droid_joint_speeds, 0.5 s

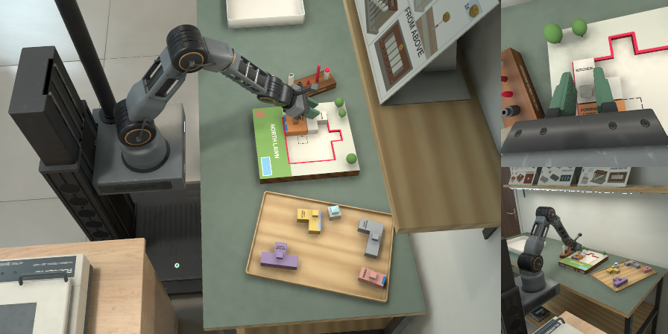R joints -13 31 112 -145 16 -26, 615 95 94, 76 1 -65, 2 -100 0, 26. Torso joints 453. Base. Camera 378 -943 1485, 1 51 -86, 100 -6 -2

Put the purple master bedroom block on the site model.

[0.33, -0.26, 0.19, 0.55, -0.20, -0.71, 0.57, 0.000, 0.000, 0.000, 0.000]
